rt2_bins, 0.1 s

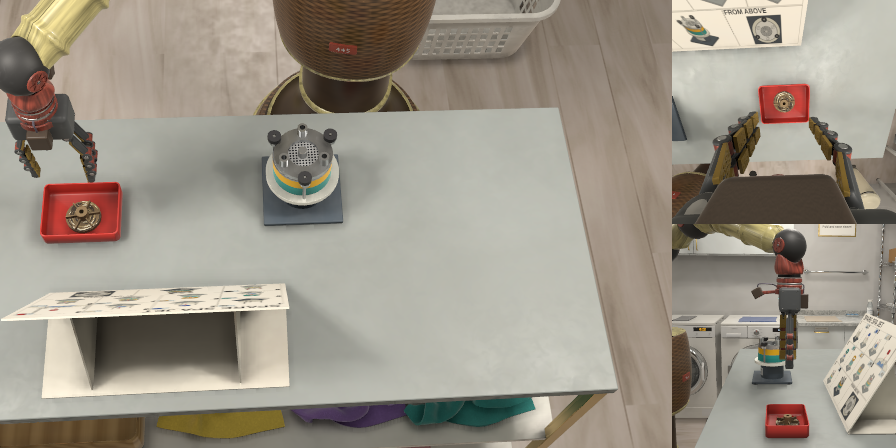R 706 -422 191, 0 0 -100, 21 -98 0, 80. Base. Camera 1419 79 1522, -46 -2 -89, -14 99 5

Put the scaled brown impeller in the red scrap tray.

1 128 128 128 128 128 128 101 128 128 128
